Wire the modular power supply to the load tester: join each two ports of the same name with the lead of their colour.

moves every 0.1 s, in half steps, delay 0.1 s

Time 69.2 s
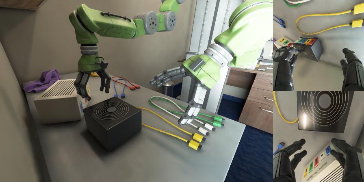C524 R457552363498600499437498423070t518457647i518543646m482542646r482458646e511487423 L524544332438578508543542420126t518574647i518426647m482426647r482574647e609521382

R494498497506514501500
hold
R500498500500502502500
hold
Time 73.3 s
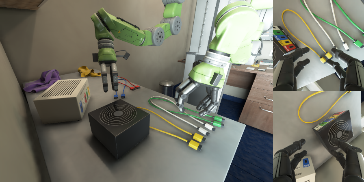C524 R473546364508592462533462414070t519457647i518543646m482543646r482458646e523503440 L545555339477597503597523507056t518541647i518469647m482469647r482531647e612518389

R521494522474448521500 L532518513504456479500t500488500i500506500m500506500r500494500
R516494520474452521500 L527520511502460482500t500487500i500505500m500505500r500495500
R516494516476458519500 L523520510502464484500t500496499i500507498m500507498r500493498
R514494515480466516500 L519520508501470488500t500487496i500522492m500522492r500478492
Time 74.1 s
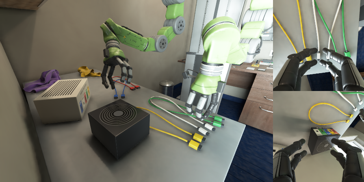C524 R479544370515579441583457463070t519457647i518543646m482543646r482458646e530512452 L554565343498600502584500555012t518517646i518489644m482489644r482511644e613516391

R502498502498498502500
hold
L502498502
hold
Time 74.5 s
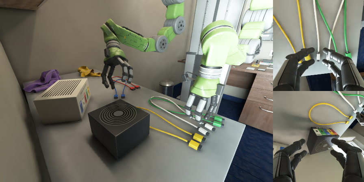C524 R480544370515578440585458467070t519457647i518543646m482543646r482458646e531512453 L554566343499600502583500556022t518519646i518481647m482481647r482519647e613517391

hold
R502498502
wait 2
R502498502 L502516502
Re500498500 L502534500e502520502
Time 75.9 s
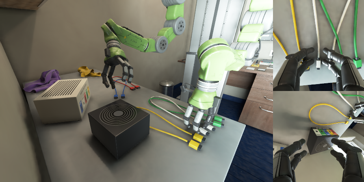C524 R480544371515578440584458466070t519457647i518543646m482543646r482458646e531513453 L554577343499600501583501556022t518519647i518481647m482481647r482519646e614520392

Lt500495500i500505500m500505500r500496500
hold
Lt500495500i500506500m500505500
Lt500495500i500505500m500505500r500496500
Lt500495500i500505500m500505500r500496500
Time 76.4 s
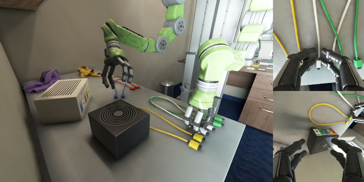C524 R480544370515578440584458466070t519457647i518543646m482543646r482458646e531513453 L554577343499600501583501556013t518514647i518485647m482485646r482516646e614520392

Lt500495500i500505500
Lt500495500i500505500m500500501r500501500
Lt500495500i500506500m500499500
Lt500494500
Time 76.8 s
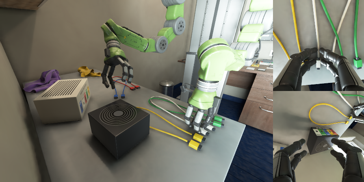C524 R480544370515578440584458466070t519457647i518543646m482543646r482458646e531513453 L554577343498600500583501556003t518509647i518490647m482487647r482514646e614520392

Lt500493499i500507499
Lt500497498i500504498m500502499
Lt500484491i500523488m500520491r500481492
Lt500473483i500539474m500536479r500465480
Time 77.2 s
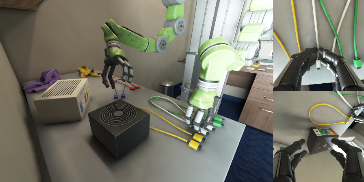C524 R480544370515578440584458466070t519457647i518543646m482543646r482458646e531513453 L554576343498600501583501556001t518507648i518490648m482487646r482515646e614520392

Lt500465475i500548462m500543468r500457469
R499498494498496500500 L502498504
R496498484492490505500 L502484504500504498500t500466476i500546463r500458470
R491500471487482509500 L493468507500512498500m500541469
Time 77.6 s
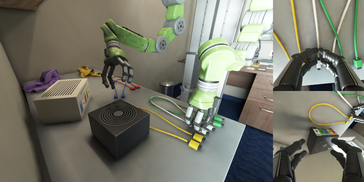C524 R479544370515578439585458468070t519457647i518543646m482543646r482458646e530513452 L554577343498600501583501556000t518506647i518492647m482491645r482512645e614520392

R485500457481476512500 L477456515500522500500
R482502448476470517500 L455460527500534500500
R479502440470468521500 L436472539500546500500
R477502436468466524500 L424482544500552498500
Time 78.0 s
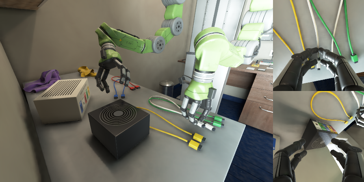C524 R477544361520571433592463488070t519457647i518543646m482543646r482458646e525513448 L549569346499600501591501542000t518506647i518492647m482491645r482512645e611518391

R477502434466466524500 L422486545500552500500
R479502434466468524500 L423486547502552500500
R481502438469472526500 L423486547502554500500
R484504447472478523500 L423484547500554502500
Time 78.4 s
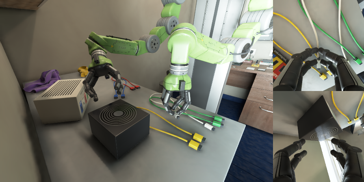C524 R472544346528558424596479519070t519457647i518543646m482543646r482458646e516511441 L532566355500600501600499505000t518506647i518492647m482491645r482512645e600515390

R487512459476484519500 L423484547500552502500
R493518475481488514500 L425484546502552502500
R498520486489494509500 L424484544502552502500
R499518494494498505500 L428488540500550502500
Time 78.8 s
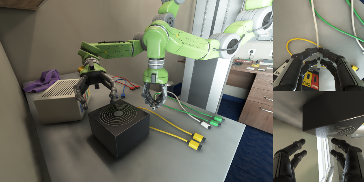C524 R469547337532548419594497535070t519457647i518543646m482543646r482458646e509507435 L515563365501600501594499466000t519506647i518492647m482491645r482512645e587510389

R502516498496498502500 L433492535500546502500
R502514500 L444502522500536502500
R504514500500500502500 L456516503500526502500
R504514502 L471524491500516502500
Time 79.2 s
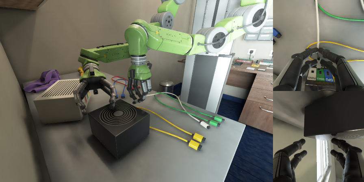C524 R468551336533546418593500537070t519457647i518543646m482543646r482458646e508507434 L500562372502600501578499437000t519506647i518493647m482491645r482512645e575505390

R506520501 L484522486500508502500
R506524501 L495514487
R506524503i500499501 L499508492
R506524503
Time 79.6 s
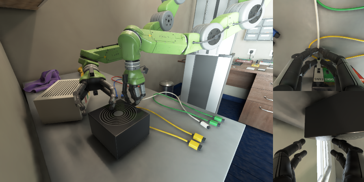C524 R468551336532546417593500536071t519457647i518544646m482543646r482458646e507506433 L496566370502600501572500431000t519506647i518493647m482491645r482512645e569502388

L500500498
Ri500499502
Ri500498502
hold
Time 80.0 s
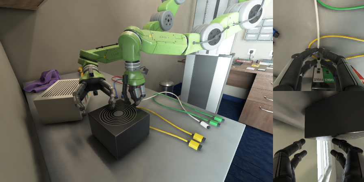C524 R467551336533546417593499536071t519457647i518544646m482543646r482458646e506505433 L496567370501600501572500431000t519506647i518493647m482491645r482512645e570502388

L500500496
hold
Ri500498501
hold
Ri500497501
L500500498
L498500496502502498500
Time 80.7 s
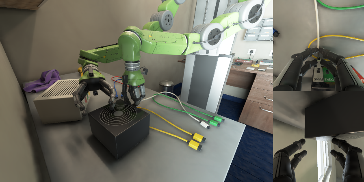C524 R467551336533546417593499536071t519457647i518544646m482543646r482458646e506505433 L496567370501600501572500431000t519506647i518493647m482491645r482512645e569502388

L497500494504504498500
L497502492504506496500
L497502492
L495500492502502498500
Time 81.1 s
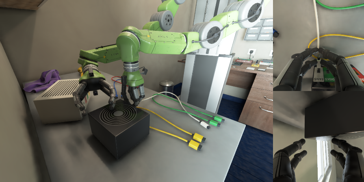C524 R468551336533546417593499536071t519457647i518544646m482543646r482458646e506505433 L495567369503600503571500429000t519506647i518493647m482491645r482512645e567500387

Ri500496501 L495500494
L497500494
L495500492
L497500492
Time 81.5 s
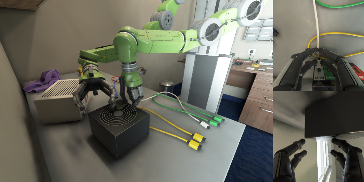C524 R468551336533546417593498536071t519457647i518544646m482543646r482458646e506505433 L494567368504600504570500428000t519506647i518493647m482491645r482512645e565498386

L495500494
L495500494
R508524503 L493498493
R510524503 L493498491
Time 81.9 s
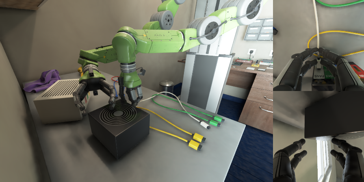C524 R468551336533546417593499536070t519457647i518543647m482543646r482458646e506505433 L493567367505600504570499428000t519506647i518493647m482491645r482512645e564497385

R511524505 L491498489
L491498487
R509524505i500499501 L488498485
L486498485
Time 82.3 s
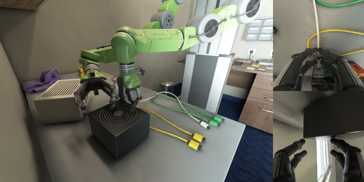C524 R468551336533546417593499536068t519457647i518541647m482543646r482458646e507506433 L492567366505600504570499428000t519506647i518493647m482491645r482512645e562495385

Ri500501501 L486498485
Ri500502501
Ri500503501 L493498489498500502500
Ri500504501
